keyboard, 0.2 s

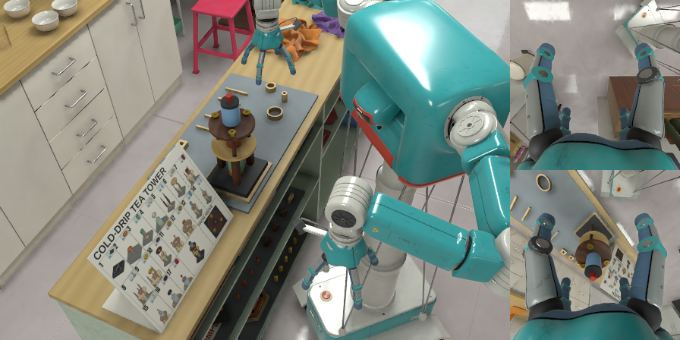R -6 897 1230, -1 100 0, -37 0 -93, 126, tips 0 -73 123, 73 0 123, 0 73 123, -73 0 123. L 124 905 561, 0 100 0, -34 0 94, 126, tips 0 73 123, 73 0 123, 0 -73 123, -73 0 123. Base. Camera 2118, -4 73 68, 100 5 0

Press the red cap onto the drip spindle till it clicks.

esc
